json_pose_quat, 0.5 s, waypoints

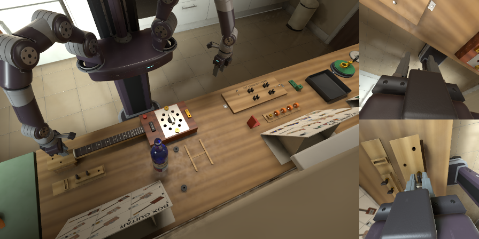R 358 -436 89, 0 -1 -100, -100 1 0, 18. L 254 431 184, -1 0 -100, 34 -94 0, 46. Base. Camera 845 -111 948, -44 24 -86, 41 91 5
{"right": {"position": [0.358, -0.436, 0.089], "rotation": [0.002, 0.705, -0.709, 0.003], "gripper": 0.018}, "left": {"position": [0.254, 0.431, 0.184], "rotation": [0.001, 0.985, 0.174, -0.004], "gripper": 0.046}, "base": [0.000, 0.000, 0.000]}

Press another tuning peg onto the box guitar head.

{"right": {"position": [0.363, -0.434, 0.105], "rotation": [-0.001, 0.708, -0.706, 0.003], "gripper": 0.032}, "left": {"position": [0.254, 0.430, 0.184]}}
